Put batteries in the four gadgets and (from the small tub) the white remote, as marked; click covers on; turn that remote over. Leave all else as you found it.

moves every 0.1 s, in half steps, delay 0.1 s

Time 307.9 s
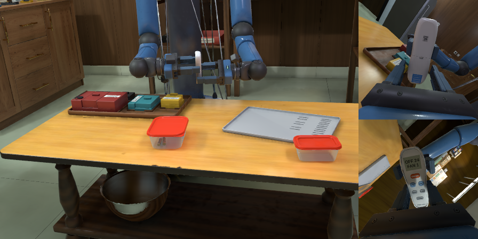C521 R516581611600500498502450587044e463571692 L513591617400500503503450587064e569566692

R479510501504492518500 L541498501
R485518500507486535500 L565502505496502491530
R511530499508476556500 L582508511488506474500
R530538498507472568500 L590512520481510456500
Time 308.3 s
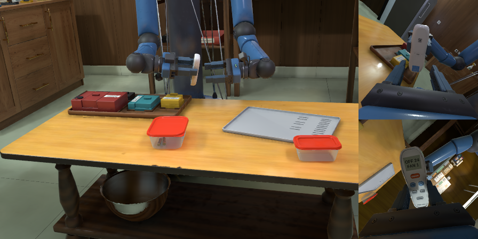C521 R515585612596526510506447585044e463570686 L526592618400509504500454589064e572567692

R532538496505474574500 L590516528476512442500
R531538494501478575500 L587516531474512435500
R529540491493482575500 L587516531470510432500
R528546489484486574500 L591516530469506432500
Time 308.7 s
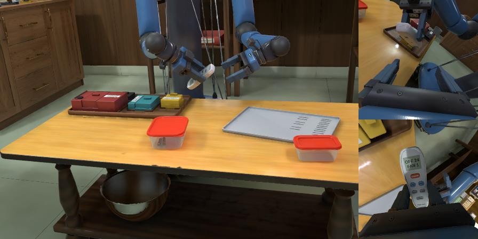C521 R522594610564573524519454587044e468568672 L545595624416554505490475596094e574568698

R528552487479488573500 L596514530467502429500
R527558482473492571500 L596512528471498428500
R526564480466494567500 L598510528480494428500
R521568483467496553500 L601508527492492428500
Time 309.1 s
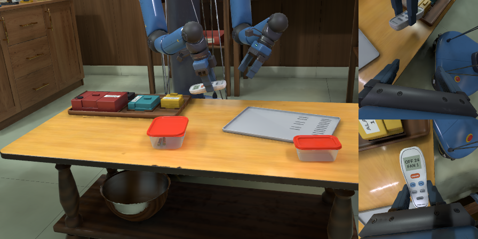C521 R529609606510599507530490595044e479566668 L570598631461591488482505598094e571570709

R513570491479498532500 L601506527502488430500
R503560495490498514500 L589502524504488439500
R499544498 L565500519502490453500
R498524499500500500516 L540500513501494471500
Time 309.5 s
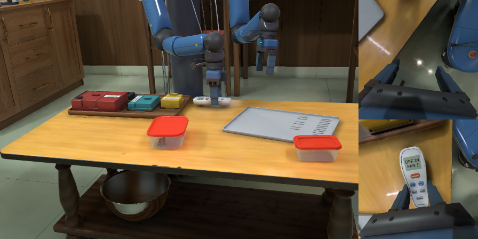C521 R530621605500600500529500596044e482565669 L587599636500599488477512597094e569570714

L517500505501498488500
R500502500 L504500501
hold
hold
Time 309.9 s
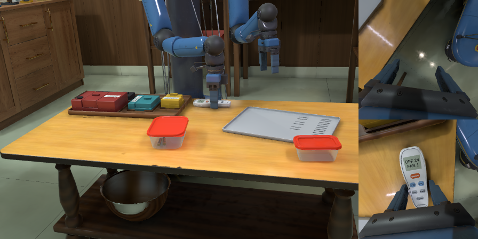C521 R530621605500600500529500596060e482565669 L588599636503599489477512597094e569570715

hold
hold
R500500500
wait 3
R500476500
R500448500500500500534
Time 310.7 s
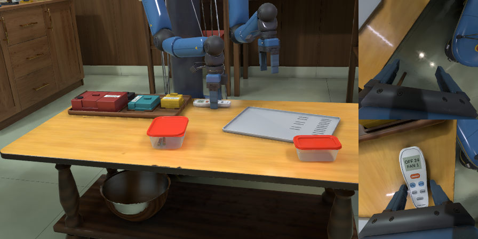C521 R530619605500600500529500596060e482565669 L588599636503599489477512597094e569570715

R500420500499500498500
R499408502497500497500
R499420502497500497500
R500442500
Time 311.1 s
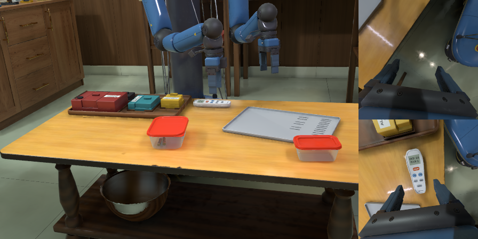C521 R530602605502600498529501596091e482565668 L588599636503599489477512597094e569570715

R500470500
R500492500500500500500
R500500500
hold
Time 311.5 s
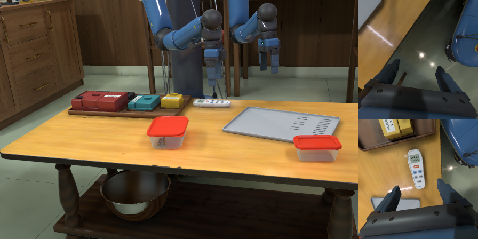C521 R530598605502600498529501596094e483564667 L588599636503599489477512597094e569570715

hold
hold
hold
hold
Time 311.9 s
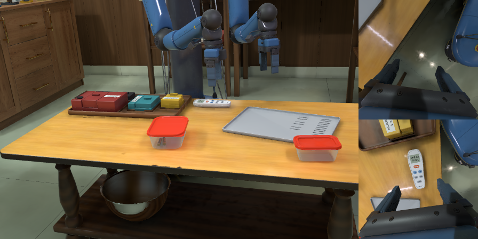C521 R530598605502600498529501596094e483564667 L588599636503599489477512597094e569570715

hold
hold
hold
hold
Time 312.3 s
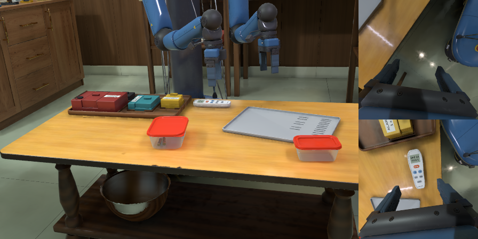C521 R530598605502600498529501596094e483564667 L588599636503599489477512597094e569570715

done
